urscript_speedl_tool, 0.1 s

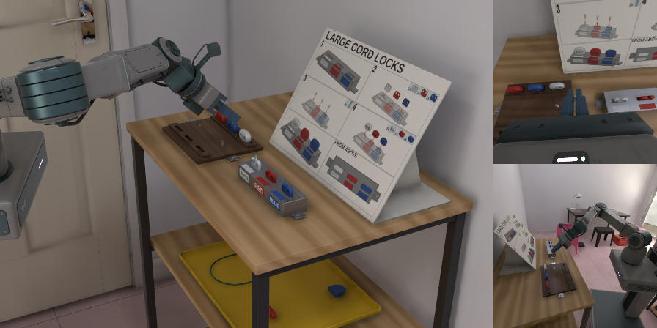R -34 601 1451, 64 70 32, 45 0 -89, 5. Camera 1559, 0 44 90, 100 1 0

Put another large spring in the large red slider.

speedl(in_tool([-0.002, 0.235, 0.008, 0.00, 0.00, 0.00]), a=5)
rq_move(255)
